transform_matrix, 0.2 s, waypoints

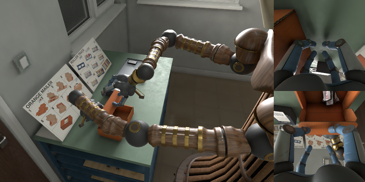R 754 -37 1057, 70 -5 -71, 56 67 49, 89, tips 0 -54 179, 55 -1 179, 0 55 179, -55 0 179. L 859 -15 851, -16 -36 -92, 75 56 -35, 34, tips 0 27 179, 28 -1 179, 0 -27 179, -28 0 179. Base. Camera 410 681 1783, 20 -72 -67, -97 -25 -2
right matrix: -0.450 0.558 0.697 0.754 0.743 0.668 -0.054 -0.037 -0.496 0.493 -0.715 1.057; gripper: 0.089; thumb: 0.000 -0.054 0.179; index: 0.055 -0.001 0.179; middle: 0.000 0.055 0.179; ring: -0.055 0.000 0.179
left matrix: -0.640 0.751 -0.162 0.859 0.748 0.560 -0.357 -0.015 -0.178 -0.349 -0.920 0.851; gripper: 0.034; thumb: 0.000 0.027 0.179; index: 0.028 -0.001 0.179; middle: 0.000 -0.027 0.179; ring: -0.028 0.000 0.179
base: 0.000 0.000 0.000

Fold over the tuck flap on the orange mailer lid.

right matrix: -0.518 0.625 0.584 0.751 0.748 0.662 -0.045 -0.038 -0.415 0.413 -0.811 1.047; gripper: 0.090; thumb: 0.000 -0.056 0.179; index: 0.057 -0.002 0.179
left matrix: -0.641 0.751 -0.161 0.859 0.747 0.561 -0.357 -0.015 -0.178 -0.349 -0.920 0.851; index: 0.028 -0.001 0.180
